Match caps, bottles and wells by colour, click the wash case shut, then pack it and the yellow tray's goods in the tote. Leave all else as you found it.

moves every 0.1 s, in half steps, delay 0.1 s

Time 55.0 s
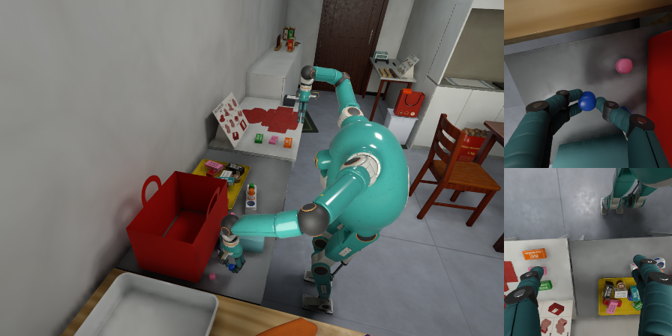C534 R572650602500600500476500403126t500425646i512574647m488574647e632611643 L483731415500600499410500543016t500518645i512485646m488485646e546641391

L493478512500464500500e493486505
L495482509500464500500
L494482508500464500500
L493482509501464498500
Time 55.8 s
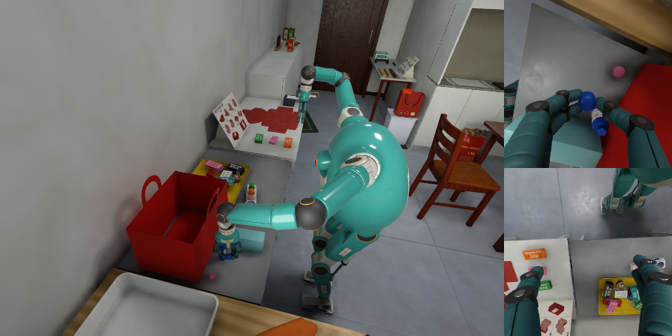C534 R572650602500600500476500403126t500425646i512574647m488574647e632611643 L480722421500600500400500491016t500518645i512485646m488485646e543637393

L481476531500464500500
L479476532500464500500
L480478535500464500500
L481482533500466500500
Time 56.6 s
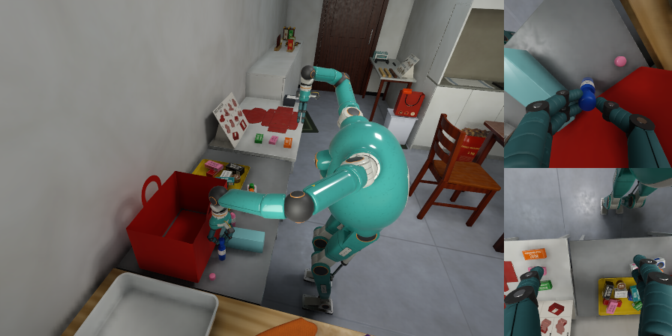C534 R572650602500600500476500403126t500425646i512574647m488574647e632611643 L472715434501600500419500442016t500518645i512485646m488485646e536638401

L501502498
hold
hold
hold
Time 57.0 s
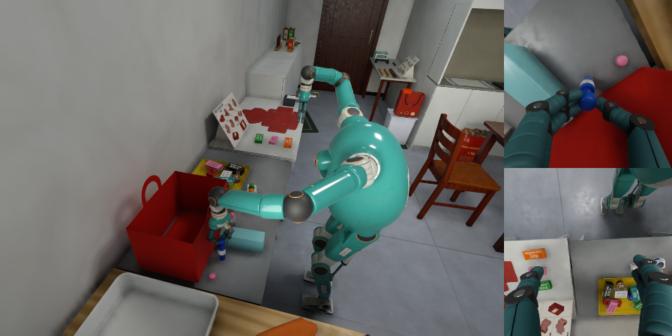C534 R572650602500600500476500403126t500425646i512574647m488574647e632611643 L472715434500600500419500441016t500518645i512485646m488485646e536638402

L500504500
L502508501
L502510501
L500512500
L500512500
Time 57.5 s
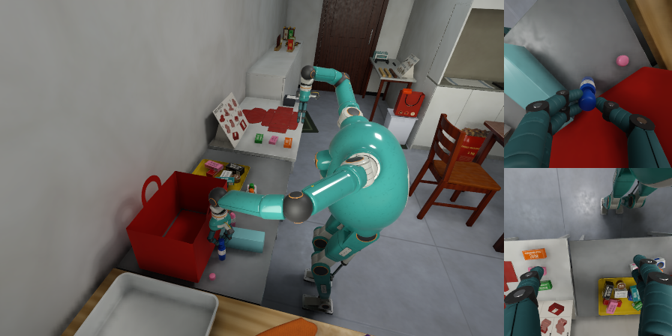C534 R572650602500600500476500403126t500425646i512574647m488574647e632611643 L472717434500600500419500441016t500518645i512485646m488485646e536639402

L502512501
L502512501
L500512500
L500510500
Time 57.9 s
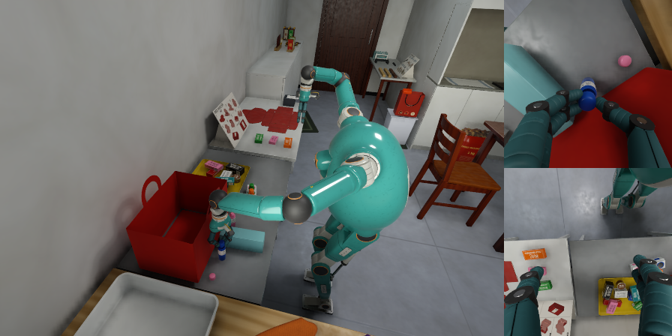C534 R572650602500600500476500403126t500425646i512574647m488574647e632611643 L472719434501600500419500441016t500518645i512485646m488485646e535640402

L500510500
L500512500
L500512500
L501512498
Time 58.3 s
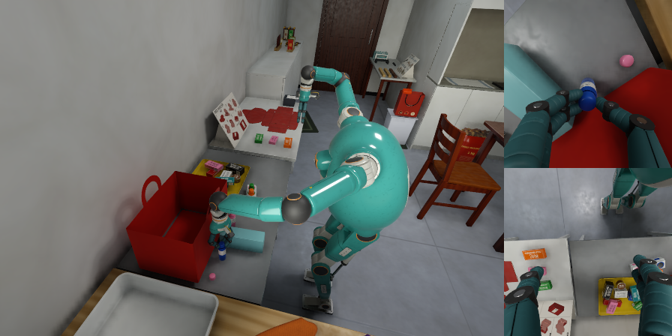C534 R572650602500600500476500403126t500425646i512574647m488574647e632611643 L472722434500600500419500441016t500518645i512485646m488485646e535641402

L501514498
L500500500
hold
hold
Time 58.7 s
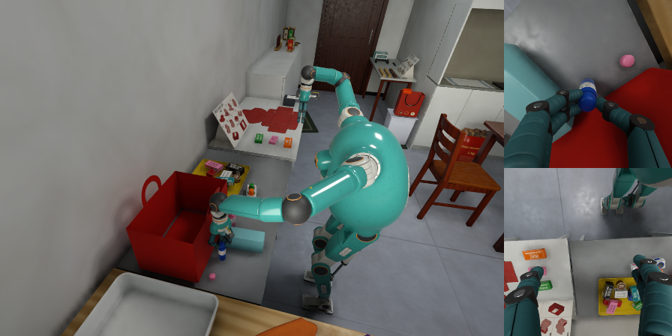C534 R572650602500600500476500403126t500425646i512574647m488574647e632611643 L472722434500600500419500441015t500518644i512485646m488485646e535642402

hold
hold
hold
Lt500490497i500508497m500508497
Lt500497499i500502499m500503499
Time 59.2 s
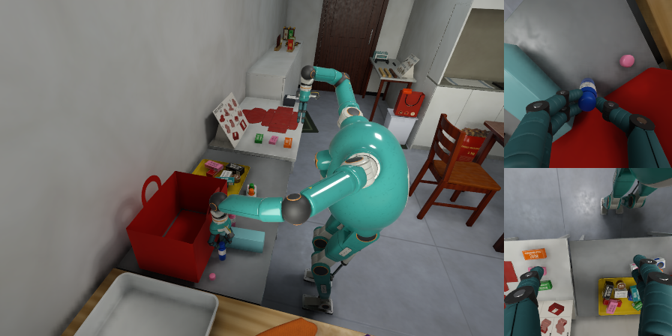C534 R572650602500600500476500403126t500425646i512574647m488574647e632611643 L472722434500600500419500441015t500518644i512485646m488485646e535642402

Lt500501500i500499500m500499500
Lt500502500i500498500m500498500
Lt500503500i500497500m500497500
Lt500504500i500495500m500495500
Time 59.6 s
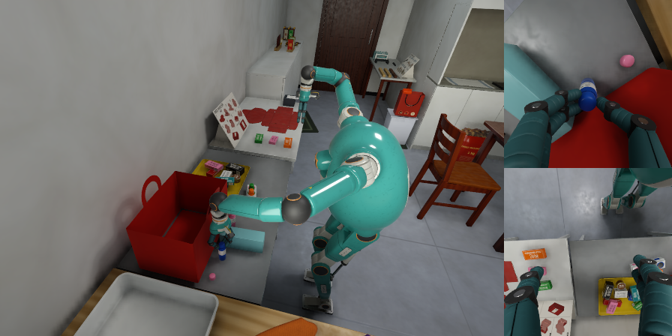C534 R572650602500600500476500403126t500425646i512574647m488574647e632611643 L472722434500600500419500441020t500520645i512482646m488483646e535642402

Lt500510500i500490500m500488500
Lt500507500m500490500
hold
hold
